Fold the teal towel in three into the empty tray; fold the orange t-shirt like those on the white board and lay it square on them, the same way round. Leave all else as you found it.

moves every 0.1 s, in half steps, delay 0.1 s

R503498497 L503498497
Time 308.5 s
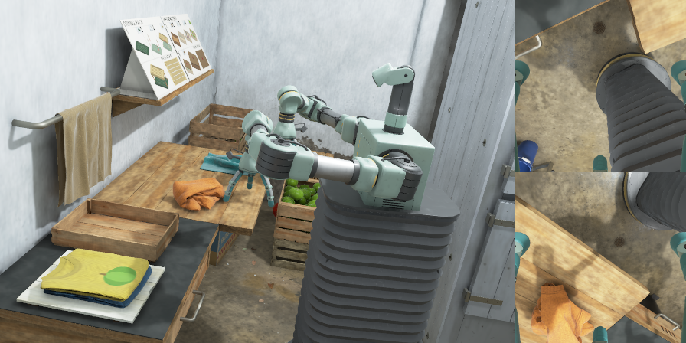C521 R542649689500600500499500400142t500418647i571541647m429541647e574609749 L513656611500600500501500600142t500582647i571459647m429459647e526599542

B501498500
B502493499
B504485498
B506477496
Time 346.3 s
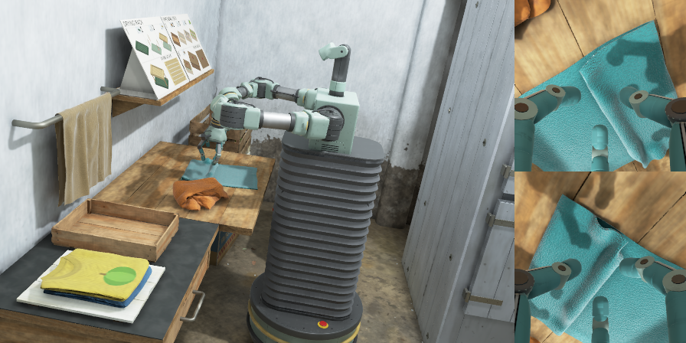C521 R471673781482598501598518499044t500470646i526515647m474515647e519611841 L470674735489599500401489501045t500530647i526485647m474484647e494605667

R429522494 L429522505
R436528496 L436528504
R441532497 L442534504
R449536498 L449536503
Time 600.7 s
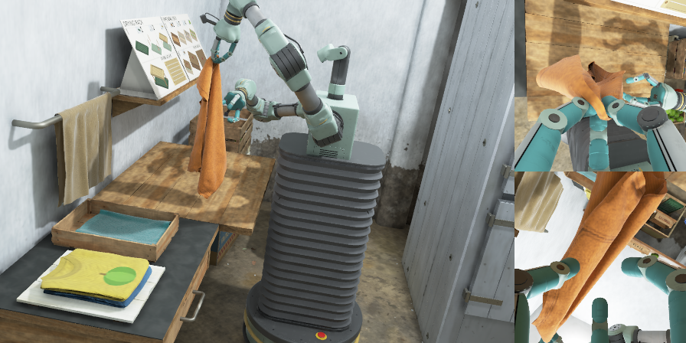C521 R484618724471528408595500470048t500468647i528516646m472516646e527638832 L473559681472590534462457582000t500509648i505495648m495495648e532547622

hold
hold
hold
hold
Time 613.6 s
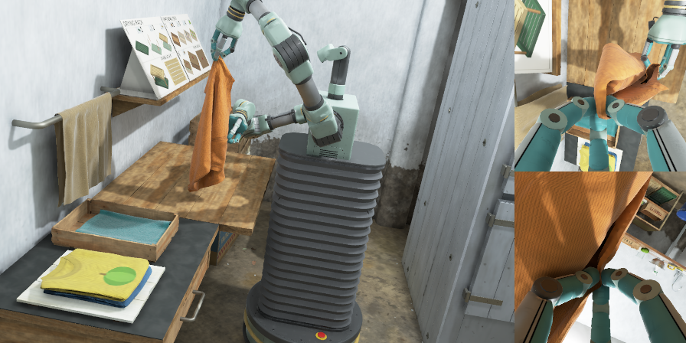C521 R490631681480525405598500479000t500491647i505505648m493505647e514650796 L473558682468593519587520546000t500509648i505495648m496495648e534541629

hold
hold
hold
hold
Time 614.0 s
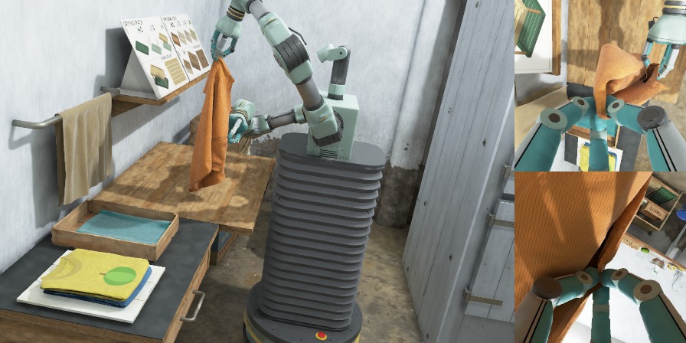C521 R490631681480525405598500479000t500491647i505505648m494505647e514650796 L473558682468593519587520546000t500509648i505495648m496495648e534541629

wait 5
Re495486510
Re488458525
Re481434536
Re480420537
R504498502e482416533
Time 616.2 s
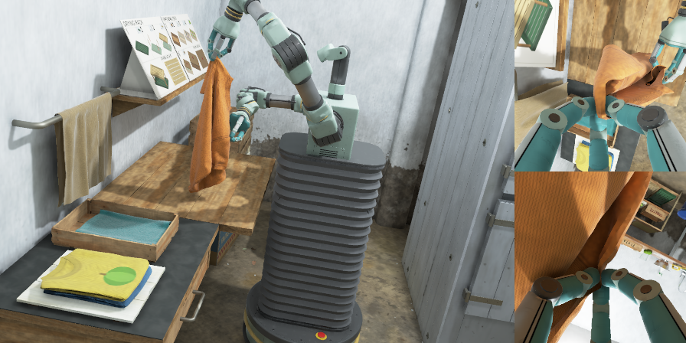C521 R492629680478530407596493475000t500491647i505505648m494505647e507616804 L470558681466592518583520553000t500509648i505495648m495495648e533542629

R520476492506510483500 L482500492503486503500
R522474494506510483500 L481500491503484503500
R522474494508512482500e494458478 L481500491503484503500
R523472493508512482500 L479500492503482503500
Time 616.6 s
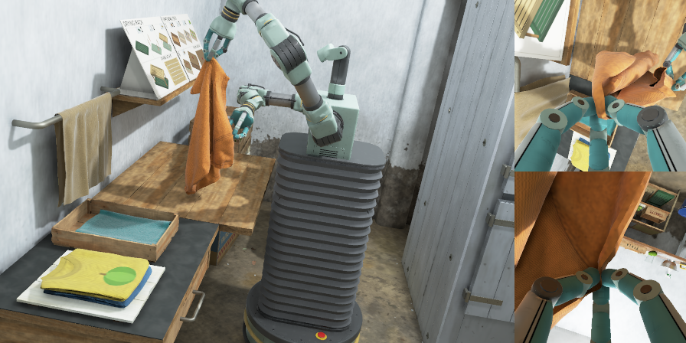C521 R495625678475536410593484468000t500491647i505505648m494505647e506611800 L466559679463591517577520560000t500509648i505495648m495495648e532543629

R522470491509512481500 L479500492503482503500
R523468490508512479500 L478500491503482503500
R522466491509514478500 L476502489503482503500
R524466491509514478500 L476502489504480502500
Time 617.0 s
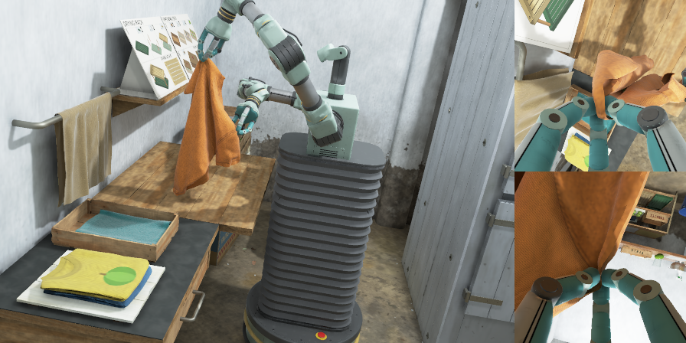C521 R498621677474543414589476461000t500491647i505505648m494505647e505605797 L462559677461591515571520568000t500509648i505495648m495495648e531543630

R523464490509514478500 L479504489506480503500
R522462491508514476500 L479504489504478504500
R520460490510514475500 L478506488504478504500
R520460490510514475500e508442471 L478506488503478503500
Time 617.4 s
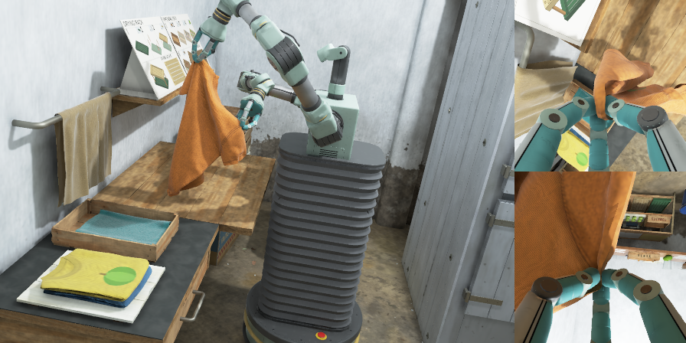C521 R502614675473553419580465451000t500491647i505505648m494505647e506593789 L456561674457590511560519578000t500509648i505495648m495495648e529544630

R520458490511514476500e510442469 L479506489503478503500
R517458489511516476500e511446468 L479508489504478504500
R517456489510516475500 L481508488504478504500
R517458489510516475500 L481510488506478503500
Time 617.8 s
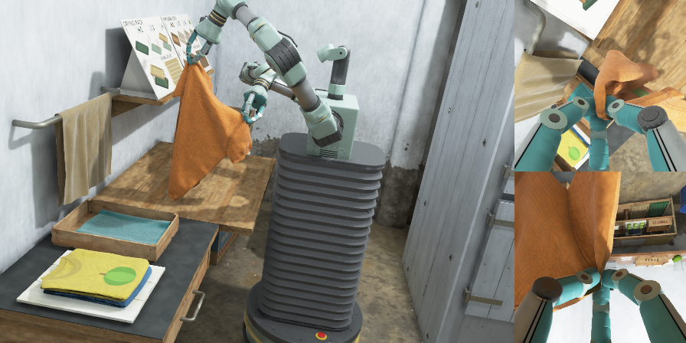C521 R505608673475562426568457441000t500492647i505505648m494505647e508583783 L452562672454588507548518586000t500509648i505495648m495495648e527545630

R515456489510516475500 L482510486504478502500
R515456489510514475500 L484510488503478503500
R513454491510514475500 L485510489504478504500
R513456491509514478500 L488510490504478504500
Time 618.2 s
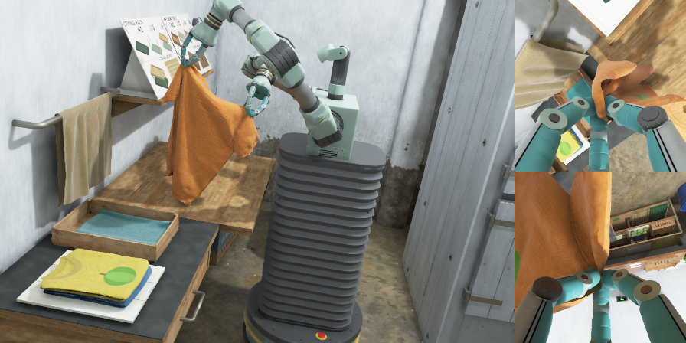C521 R507601671478569431556452433000t500492647i505505648m494505647e510577779 L448565669452588504537516591000t500509648i505495648m495495648e526546630

R510454491509516478500 L488510490504480504500
R510456491509514478500 L489510488503480503500
R510456491508514476500e521462467 L491512490503480503500
R510458491508514476500e523460468 L491512490504480502500
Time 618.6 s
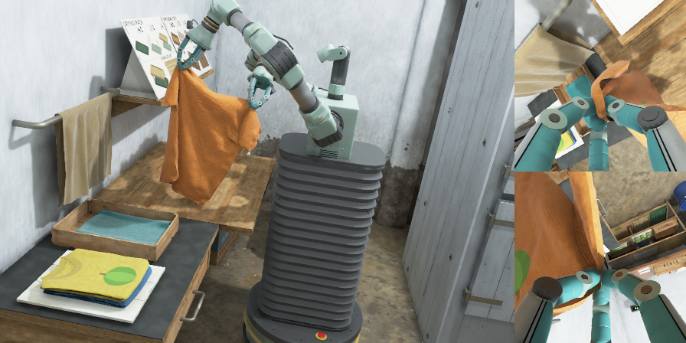C521 R509593669484577438541448425000t500492647i505505648m494505647e514568771 L445567666450587499523515596000t500509648i505495648m495495648e525548630

R508460490508514479500 L492510491506480503500
R506460492508512479500 L492508491504482504500
R506462492508512482500 L495510491503482503500
R505462493508512482500 L495510491503484503500
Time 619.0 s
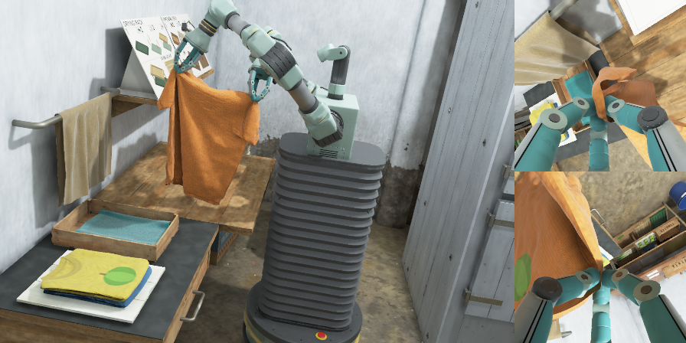C521 R510586667490582444527448419000t500492647i505505648m494505647e518561765 L443570664449586495511512599000t500509648i505495648m495495648e524549629

R503466492508512482500 L496510493501484501500
R503466494506510483500 L496508493503486503500
R503470494505510485500 L496508496501486501500
R502470496506510486500 L497506494503486503500
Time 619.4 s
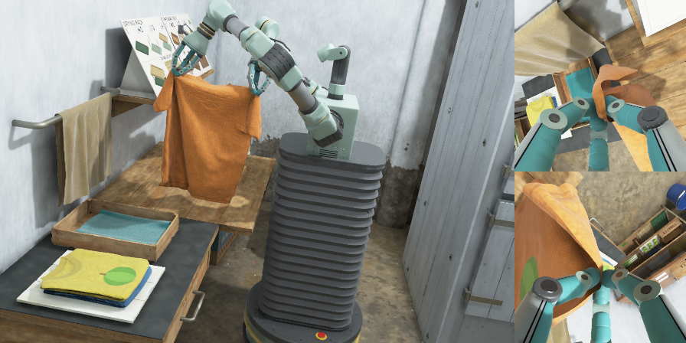C521 R510580665495585448516449415000t500492647i505505648m494505647e522557759 L441572662448585492501511599000t500509648i505495648m495495648e524550628

R504474496505508487500 L499506496501488501500
R503476497505506487500 L499504496501490501500
R506480497505506490500 L499504496501492501500
R503482497503506492500 L499502499501492501500
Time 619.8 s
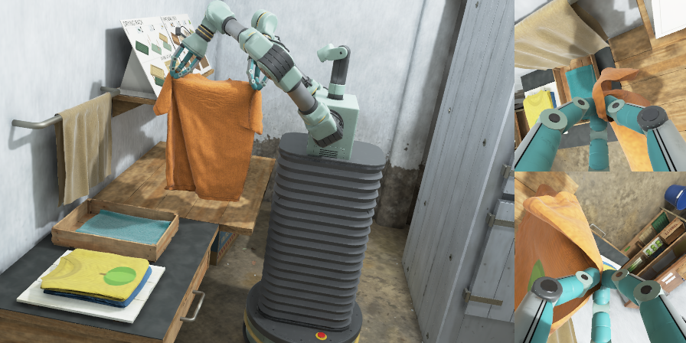C521 R511577664500587451508451413000t500492647i505505648m494505647e525555756 L441573661448585489495510599000t500509648i505495648m495495648e523550628

R503486500 L501502499501494501500
R504492502500502497500
hold
hold
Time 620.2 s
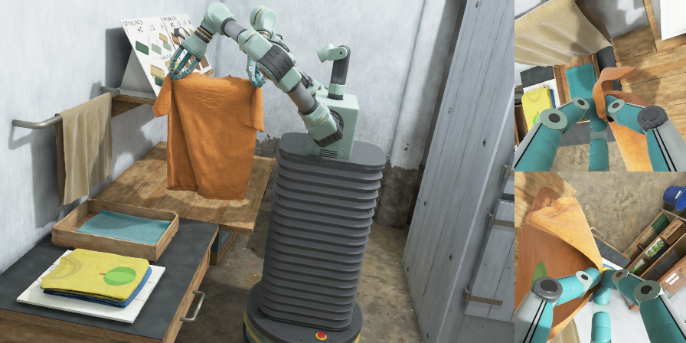C521 R511574664502588452504452412000t500492647i505505648m494505647e526554753 L440574660448585488490509599000t500509648i505495648m495495648e523550628

hold
hold
hold
L503496503
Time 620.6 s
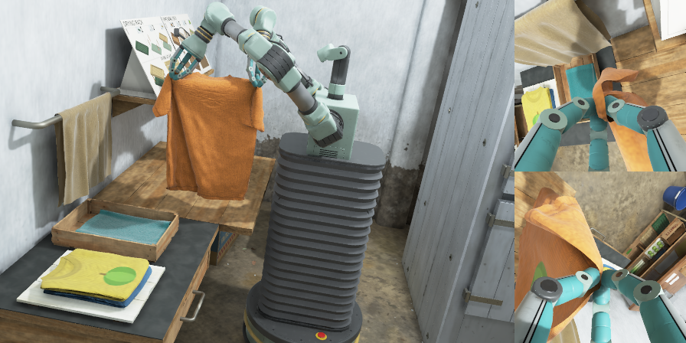C521 R511574664502588452504452412000t500492647i505505648m494505647e526554753 L440574660448585488491509599000t500509648i505495648m495495648e523550628

hold
hold
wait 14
R504498502500502497500 L503496503501496499500
R504498502502506496500 L503498503504492499500
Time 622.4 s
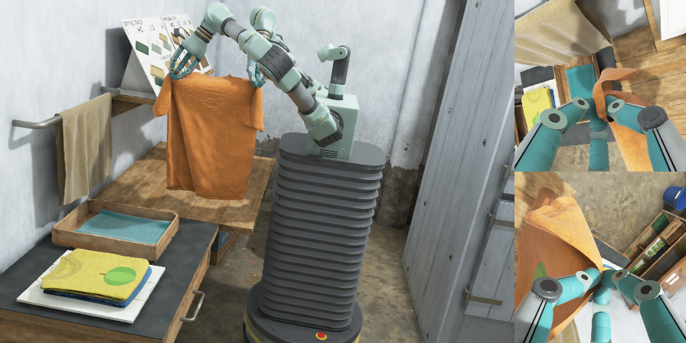C521 R511574664502588452504452412000t500492647i505505648m494505647e526554753 L440574660448585488490509599000t500509648i505495648m495495648e523550628

R504500502500510494500 L501498501506488497500
R504500502502512493500 L501500501507484496500
R504502502500514492500 L500500500509480495500
R506502500501516489500 L499500501512478495500
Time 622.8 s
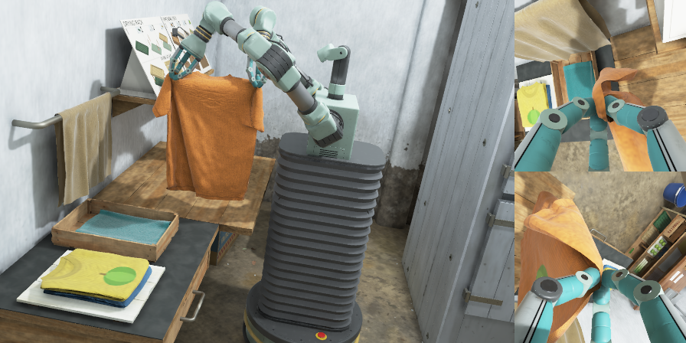C521 R511575664503588453497453412000t500492647i505505648m494505647e527554752 L440575660451586487483505598000t500509648i505495648m495495648e522550631

R507502502499518487500 L499500499513476494500
R507502502501520486500 L497500500513474494500
R507502502501520486500 L499502499513474494500
R507502499502520487500 L499502501513474494500
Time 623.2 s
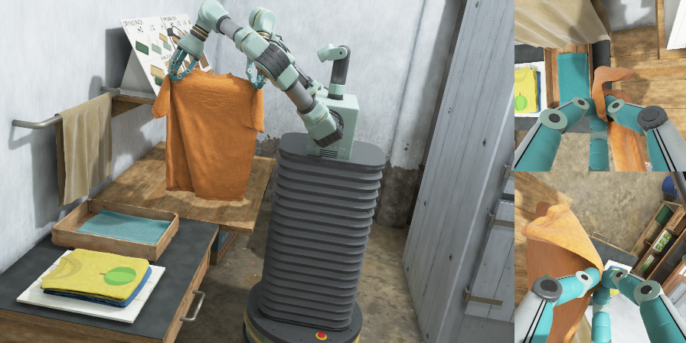C521 R511576663504588452485453413000t500492647i505506648m494505647e526554752 L439575660456589487470499595000t500509648i505495648m495495648e520550633

R507502499502520487500 L500502500512474495500
R507502499501518489500 L500500500512474495500
R507500502501518489500 L499500499510478493500
R507500502499514490500 L500498500509480495500
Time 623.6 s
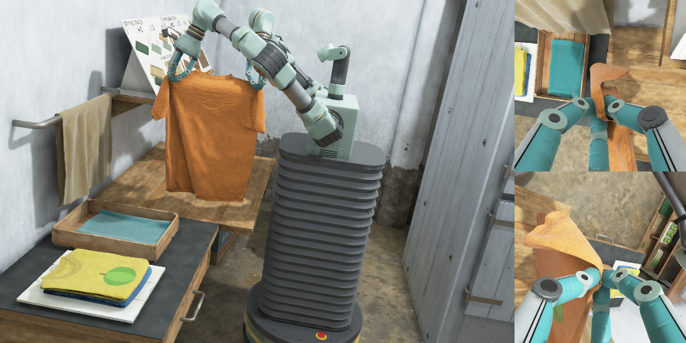C521 R512576663505588453471456415000t500492647i505506648m494505647e526555752 L439576659462592487455493589000t500509648i505495648m495495648e518550636

R506500503500512492500 L500498503507484496500
R504500502500508494500 L501498501506488497500
hold
hold
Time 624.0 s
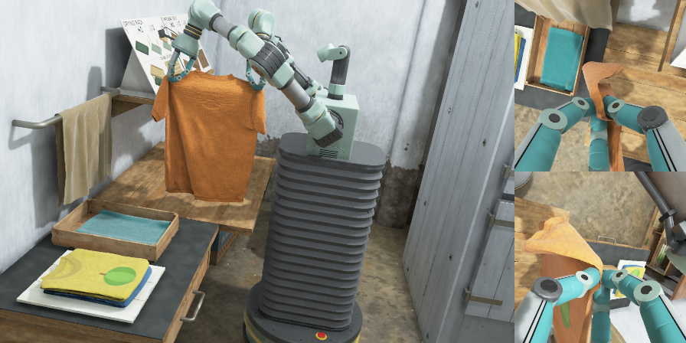C521 R512577663507588452461458418000t500492647i505506648m494505647e526555752 L438577659466593489445490583000t500509648i505495648m495495648e516550639

L504498502
hold
hold
hold
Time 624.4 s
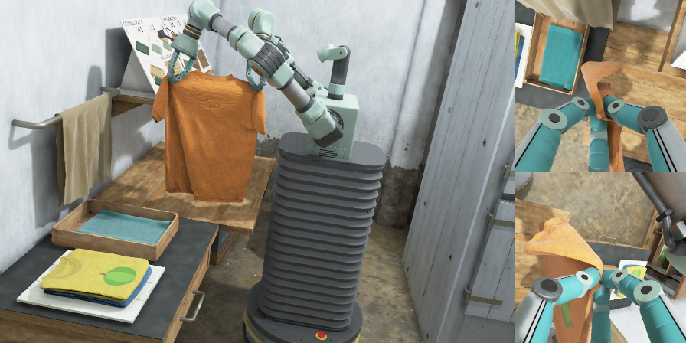C521 R512577662507588452461458418000t500492647i505506648m494505647e526555752 L438577659467594489445490583000t500509648i505495648m495495648e517550639

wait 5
R506500503 L503500503498500504500
R506504503 L503504503500500508500
R504508504 L504508502499500511500
R504510504501498501500 L504510502498502513500
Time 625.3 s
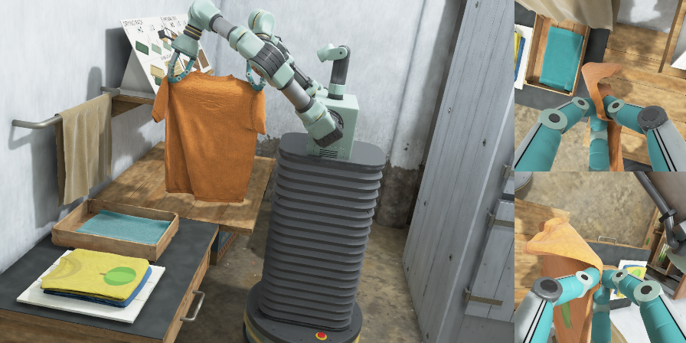C521 R512577663506588452461458418000t500492647i505506648m494505647e525555752 L438577659465593488445490583000t500509648i505495648m495495648e517551638

R504512504 L504512504498502513500
R504514504 L505514506499502514500
R504516507500498500500 L504516507498502515500
R504516507500498503500 L504516507499502517500
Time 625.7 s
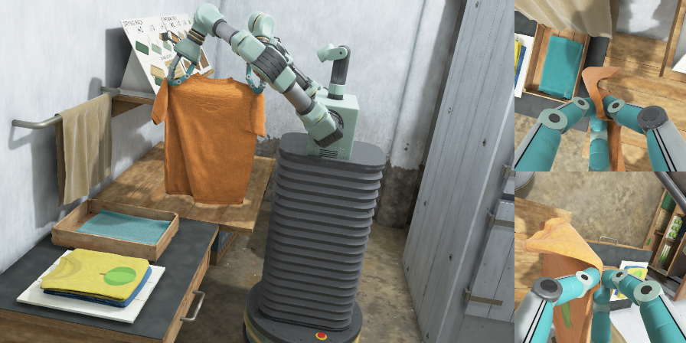C521 R512580663506588453462459417000t500492647i505506648m494505647e524557753 L438580660456589488447485584000t500509648i505495648m495495648e519553630

R504518507 L504518507499502517500
R504520507501498501500 L504520510499502517500
R502522509 L504522510498502518500
R504522510501496501500 L505524512498502518500
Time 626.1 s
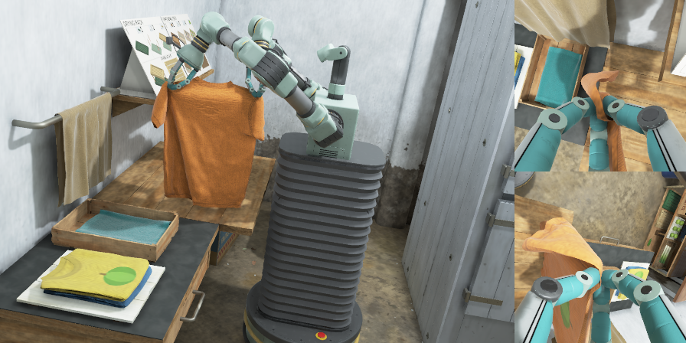C521 R512584664506588453464458417000t500492647i505506648m494505647e522558755 L438583660448585488450481584000t500509648i505495648m495495648e520556625

R504524513 L504524513498504518500
R504526513500496503500 L504528513498504518500
R502530514501498501500 L504528516499504517500
R504532516501498501500 L505532520499502514500
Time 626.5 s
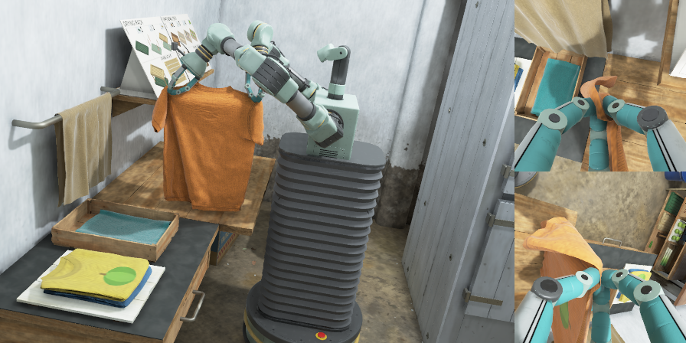C521 R512589665506589454466458416000t500492647i505506648m494505647e519561758 L438589662438577488454476586000t500509648i505495648m495495648e520561619

R503534524504498502500 L503532527498502510500
R503536533504496502500 L501536534498502507500
R502538544504496502500 L499540544497504506500
R502542552504496502500 L501542551498504504500
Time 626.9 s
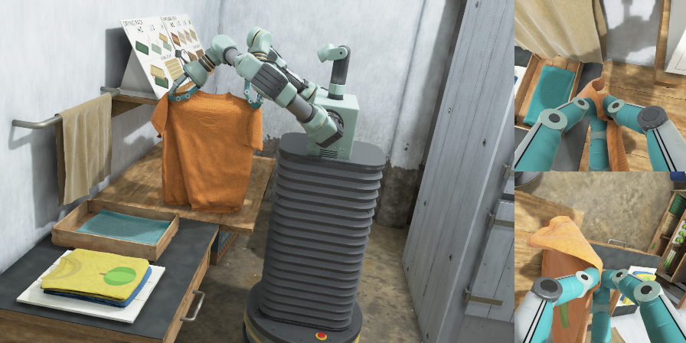C521 R512595669506589456468460414000t500492647i505506648m494505647e517564761 L438595666433574488457474586000t500509648i505495648m495495648e519563618

R502544558506498500500 L500546557498504504500
R502546561507498502500 L500546559500504506500
R502546561507496502500 L502548561498504507500e469512534
R502548561 L502548561e469510540
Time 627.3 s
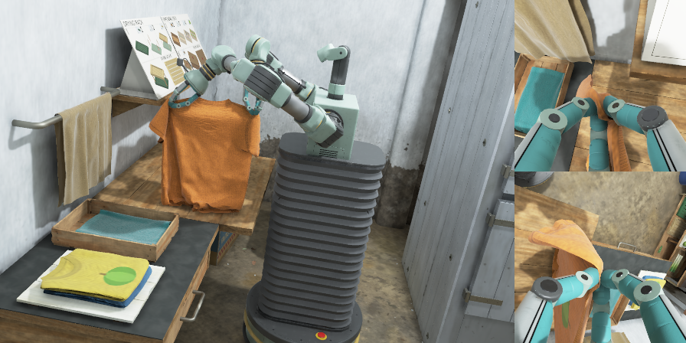C521 R512603678506591459469462413000t500492647i505506648m494505647e514568770 L437603676431572489459474588000t500509648i505495648m495495648e514566622

R502548561506498500500 L502548561
R502548561506498500500 L502548561499502501500
R502548561506498500500e486536550 L500548562500504500500
R502550561506500500500e485544552 L500550562499504499500
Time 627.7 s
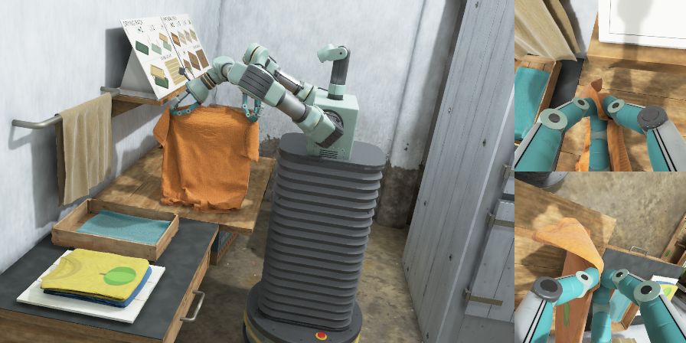C521 R511613691506592462472465411000t500492647i505506648m494505647e511574783 L437613688429570489462474589000t500509648i505495648m495495648e507568631

R501552564506500500500e483556553 L499550564
R503552565e488556555 L499552564499502499500
R501554567506500500500e493550558 L500552565500502497500
R501552567e499542558 L501552567500504497500
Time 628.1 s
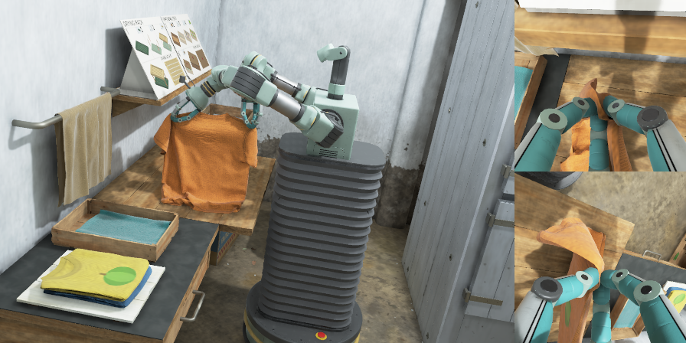C521 R511622700506593464472467410000t500492647i505506648m494505647e509581790 L437622698430571490463475589000t500509648i505495648m495495648e502570638

R501552567506500500500 L501552567
R501550567506500500500 L501552567499504499500
R501552567 L498550566
R501550567506500500500 L500550565500502497500
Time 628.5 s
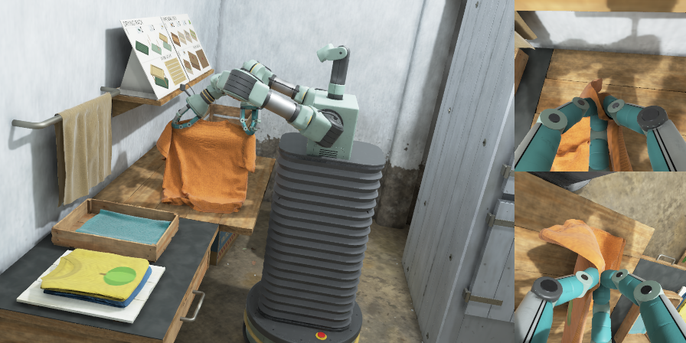C521 R511632712506594467472470409000t500492647i505506648m494505647e509588801 L437632710431572491464476590000t500509648i505495648m495495648e497575649

R500550565 L500550565501502499500
R500548562506500500500 L500548562500504497500
R502548561504498499500 L500546562499504499500
R502546561503496500500 L500546559497504497500
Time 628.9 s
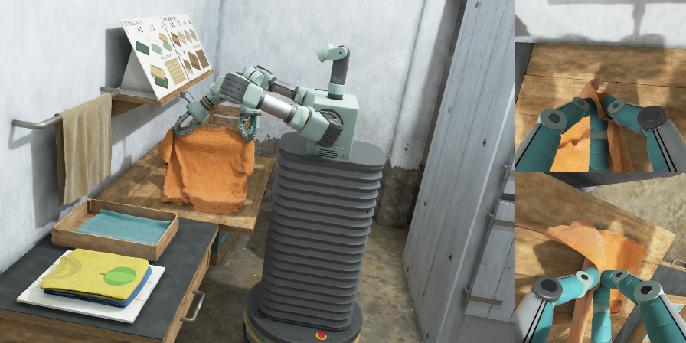C521 R510642724505595469472472408000t500492647i505506648m494505647e512594811 L436642721432573492465477591000t500509648i505495648m495495648e493580660

R500544559501496501500 L500544559497504497500
R502544558 L499544558496506496500
R500542557501496501500 L499542555496506496500
R502542555501496501500 L500540554496506496500
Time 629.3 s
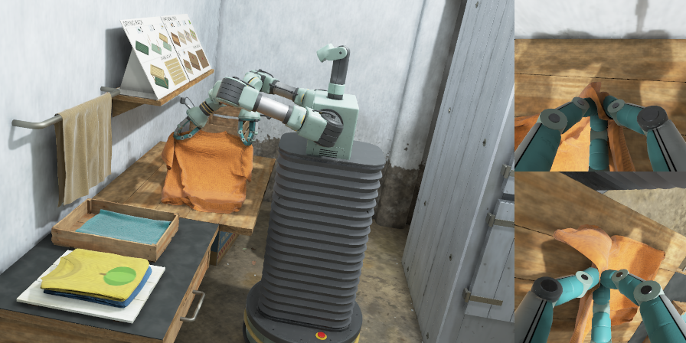C521 R510651737506595470474473407000t500492647i505506648m494505647e517601824 L436651734434575493467480592000t500509648i505495648m495495648e490587673

R502538552 L501538551496504496500
R502538550499496501500 L499536552497504497500
R501536548499496501500 L499536550497504497500
R501536548500496500500 L501534548497506497500
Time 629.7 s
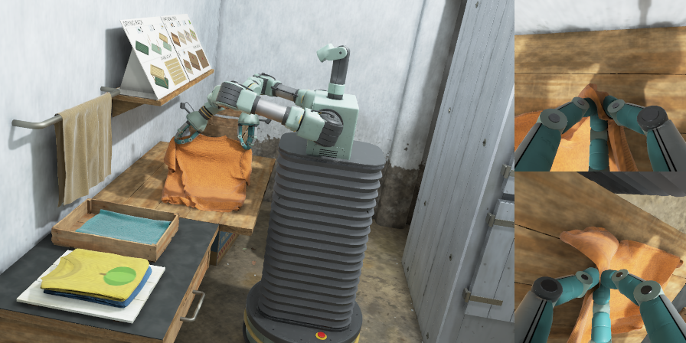C521 R509659746506595470477472407000t500492647i505506648m494505647e523606833 L435659744436576493469483594000t500509648i505495648m495495648e490593684

R501534545501496501500 L501534545497506497500
R499532544 L499532544497504497500
R500530541501498501500 L500530541497504497500
R501526540501498501500 L500526538497504497500
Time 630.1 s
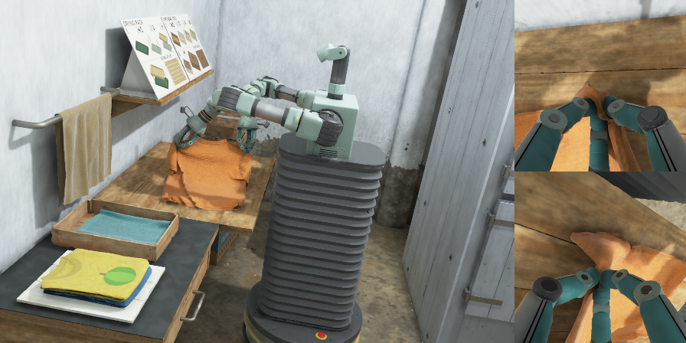C521 R509665754506595470479472406000t500492647i505506648m494505647e527609838 L435665751437578493472486595000t500509648i505495648m495495648e491598690

R501524537501496501500 L500524535
R501524534 L500524533499504499500
R501524531500498500500 L501522531
R500520527500498500500 L500520527499502499500
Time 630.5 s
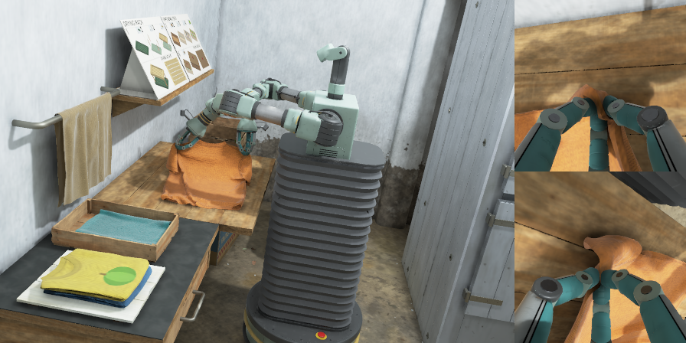C521 R509671762506595471481472406000t500492647i505506648m494505647e533612844 L435671759439579493474488596000t500509648i505495648m495495648e493604700

R502512517 L502510517499502499500
L503504506
hold
hold
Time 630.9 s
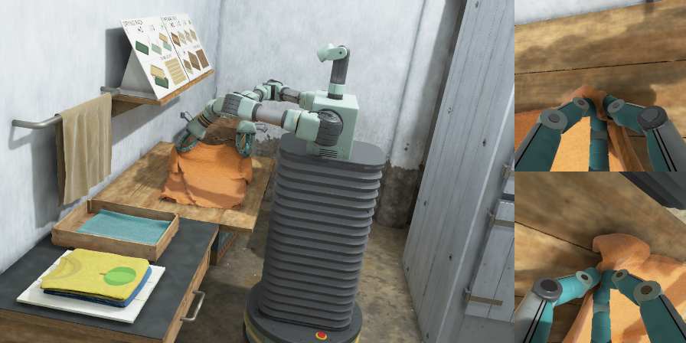C521 R509673765506595470482472406000t500492647i505506648m494505647e535613846 L435673763439579493474489596000t500509648i505495648m495495648e494606703

hold
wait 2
L500496497
R502496496 L500496494
hold
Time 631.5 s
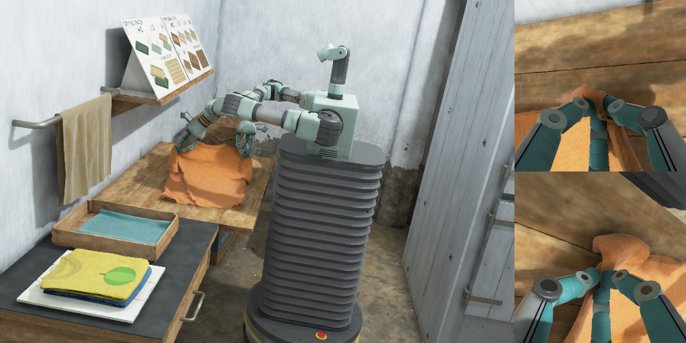C521 R509673765506595471482472406000t500492647i505506648m494505647e535613846 L435673762439579493475489596000t500509648i505495648m495495648e494606703

hold
hold
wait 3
R503502503500498503500 L501504504499502499500
R502508509498496504500 L501508510497504497500
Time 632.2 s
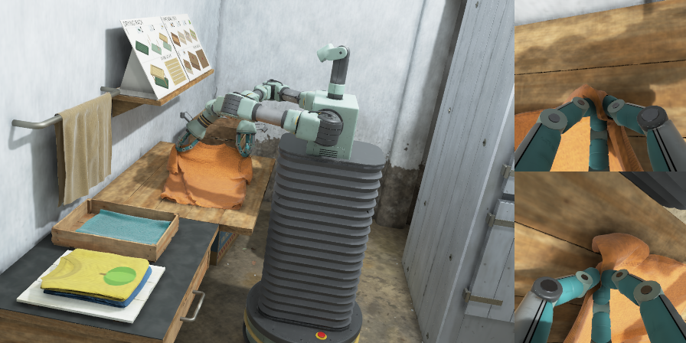C521 R509673765506595471482472406000t500492647i505506648m494505647e535613846 L435673762439579493475489596000t500509648i505495648m495495648e494606703

R502516517497496506500 L502516517496506496500
R500522521497494506500 L501520518494508497500
R500524524495492507500 L500526521494510497500
R502528526495492507500 L500528524493510495500
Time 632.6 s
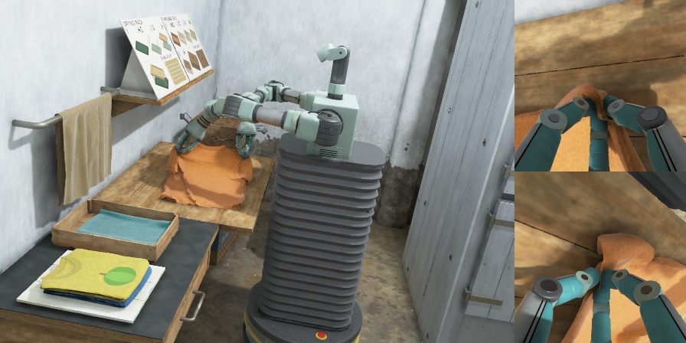C521 R509676768504595469485470406000t500492647i505506648m494505647e538615848 L435676765441580493477492597000t500509648i505495648m495495648e495608706

R502530526495492507500 L500528524493512495500
R503532524495492507500 L503530524492512494500
R502534523495490507500e526514517 L500530521492512494500
R500532521495488507500 L502532520493512493500
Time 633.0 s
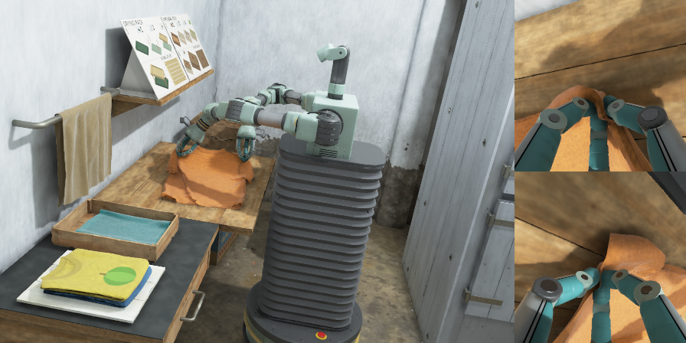C521 R508681773502594466491467406000t500492647i505506648m494505647e543618852 L434681770443582493484497599000t500509648i505495648m495495648e498614712

R501532518497488506500 L502532517495510494500
R501528516497490503500 L502528517495510494500
R502524511497490503500 L505520517497510497500e532552538
R502518509497492503500 L505514509497508497500e530558527
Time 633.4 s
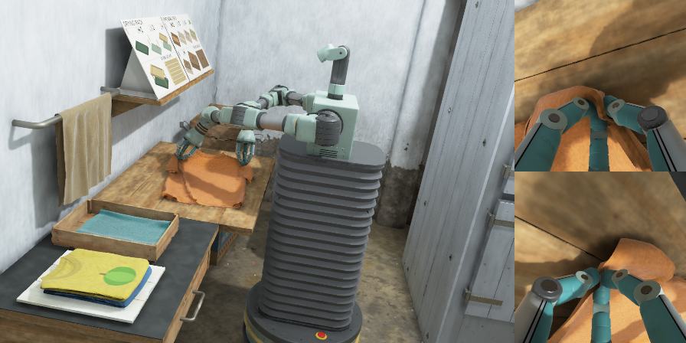C521 R508688776501593464499464407000t500492647i504506648m494505647e547620854 L434688774446584493491502600000t500509648i505495648m495495648e503620720

R503512506 L505512493e515550511
Le512532508
hold
hold
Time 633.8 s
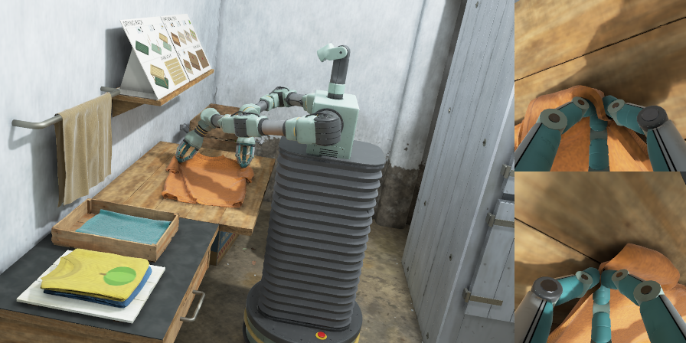C521 R508691778501593463503463407000t500492647i504506648m494505647e549621855 L434691775448585494494504600000t500509648i505495648m495495648e506629722

hold
hold
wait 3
L502496496
Rt500522485i475482476m527483476 L501496499501502499500t500477484i474517476m527518475
